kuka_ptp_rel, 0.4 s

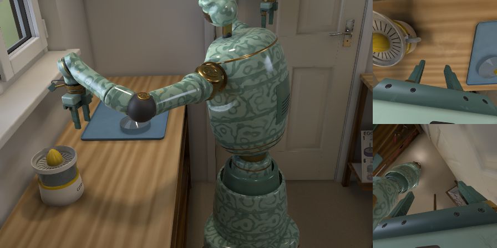R joints 133 17 48 122 6 123 -16, 114 -502 1104, 0 0 -100, 0 -100 0, 110. L joints 128 81 -96 90 146 -138 70, 456 529 999, 0 1 -100, 13 -99 -1, 48. Torso joints 211. Base. Camera -457 1405 1651, 43 -76 -49, -88 -47 -5

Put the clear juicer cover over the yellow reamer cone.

R: PTP_REL {A1 -0.34, A2 0.02, A3 0.19, A4 0.22, A5 0.26, A6 -0.08, A7 -0.01}
L: PTP_REL {A1 -2.96, A2 -3.32, A3 -1.64, A4 13.74, A5 -3.69, A6 10.72, A7 9.94}
SET_torso({t1 1.5})
